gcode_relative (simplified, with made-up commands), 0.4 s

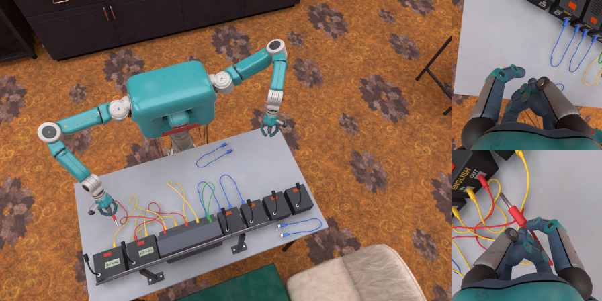R 437 -461 98, 49 10 -87, -85 -16 -50, 0, tips 0 18 95, 8 0 121, 0 -16 67, -7 0 121. L 359 411 289, 37 -18 -91, 83 -38 41, 0, tips 0 -18 95, 12 0 123, 0 16 67, -12 0 123. Base. Camera 1049 -81 1659, -44 16 -88, 33 94 1

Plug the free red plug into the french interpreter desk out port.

T1 G91 G1 X39.9 Y-74.5 Z-36.3 A-0.1 B-0.3 C-8.8 S0.0
